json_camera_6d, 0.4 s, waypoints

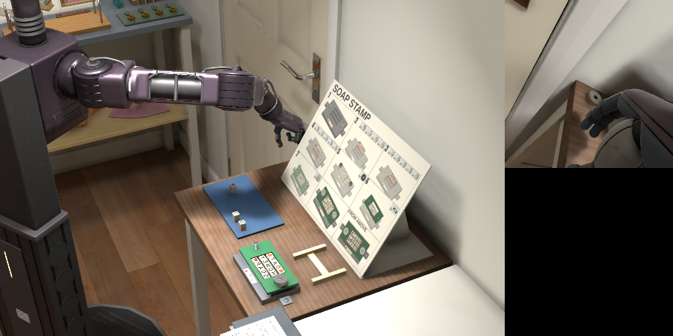R 103 -67 2000, 1 80 60, 100 -3 2, 39, tips 12 13 104, 20 65 105, 5 65 105, -8 33 56, -18 32 50. Base. Camera 1140, -3 -82 -57
{"arm": {"position": [0.103, -0.067, 2.000], "rotation": [-0.029, -0.597, 0.802, 0.999, -0.028, 0.016], "gripper": 0.039, "thumb": [0.012, 0.013, 0.104], "index": [0.020, 0.065, 0.105], "middle": [0.005, 0.065, 0.105], "ring": [-0.008, 0.033, 0.056], "little": [-0.018, 0.032, 0.050]}, "base": [0.000, 0.000, 0.000]}

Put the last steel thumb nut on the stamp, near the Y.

{"arm": {"position": [0.178, -0.067, 2.022], "rotation": [0.356, -0.648, 0.674, 0.932, 0.190, -0.310], "gripper": 0.039, "thumb": [0.013, 0.013, 0.105], "index": [0.020, 0.066, 0.105], "middle": [0.005, 0.066, 0.105], "ring": [-0.008, 0.033, 0.056], "little": [-0.017, 0.033, 0.050]}, "base": [0.000, 0.000, 0.000]}
